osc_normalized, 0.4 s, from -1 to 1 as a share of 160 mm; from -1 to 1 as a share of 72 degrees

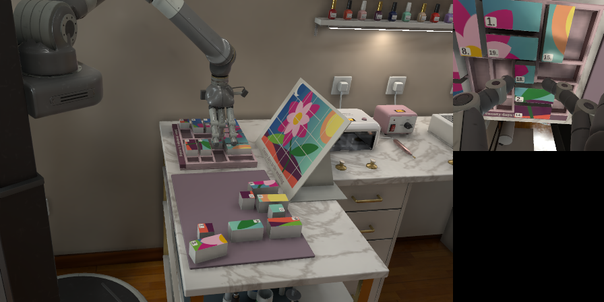R 613 -55 92, 2 -1 -100, -55 -84 -1, 42, tips 0 -34 176, 30 122 159, 0 32 178, -30 124 157. Base. Camera -403 -1050 717, 66 61 -44, 70 -71 6

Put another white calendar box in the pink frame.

[-0.198, -0.489, 0.072, -0.004, 0.002, 0.234, 0.44, 0.000, 0.000, 0.000, 0.000, 0.000, 0.000, 0.000, 0.000, 0.000, 0.000, 0.000, 0.000, 0.000, 0.000, 0.000]
